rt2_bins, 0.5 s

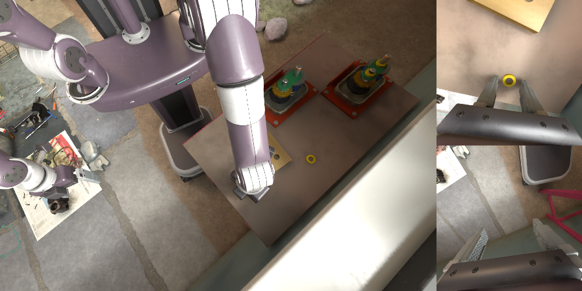R 284 -363 861, 0 0 -100, 0 100 0, 94. L 512 110 847, 1 -1 -100, 94 34 0, 45. Base. Camera 567 42 1453, -34 7 -94, 42 91 -8

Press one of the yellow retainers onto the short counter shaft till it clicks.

0 128 128 128 128 128 128 0 128 128 120 128 128 128 133 128 128 128
